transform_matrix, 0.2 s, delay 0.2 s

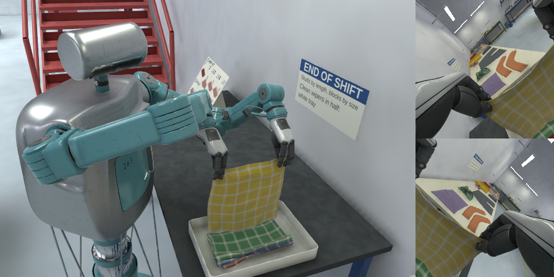R 399 0 279, 10 -15 -98, 56 -81 18, 0, tips 16 39 125, 22 50 126, 3 47 125. L 573 122 278, 10 -15 -98, -56 81 -18, 0, tips 14 -41 124, 23 -48 125, 4 -47 126. Base. Camera 561 -760 834, -22 84 -49, 97 26 2
right matrix: 0.820 0.565 0.097 0.399 0.573 -0.806 -0.146 0.000 -0.005 0.176 -0.984 0.279; gripper: 0.000; thumb: 0.016 0.039 0.125; index: 0.022 0.050 0.126; middle: 0.003 0.047 0.125
left matrix: -0.819 -0.565 0.101 0.573 -0.574 0.805 -0.148 0.122 0.002 -0.179 -0.984 0.278; gripper: 0.000; thumb: 0.014 -0.041 0.124; index: 0.023 -0.048 0.125; middle: 0.004 -0.047 0.126
base: 0.000 0.000 0.000

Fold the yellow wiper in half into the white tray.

right matrix: 0.819 0.567 0.086 0.405 0.573 -0.810 -0.124 -0.009 -0.001 0.151 -0.989 0.262; thumb: 0.017 0.058 0.118; index: 0.020 0.037 0.121; middle: 0.004 0.042 0.123
left matrix: -0.819 -0.568 0.086 0.579 -0.574 0.809 -0.124 0.113 0.000 -0.151 -0.989 0.262; thumb: 0.016 -0.058 0.117; index: 0.020 -0.036 0.120; middle: 0.005 -0.041 0.122
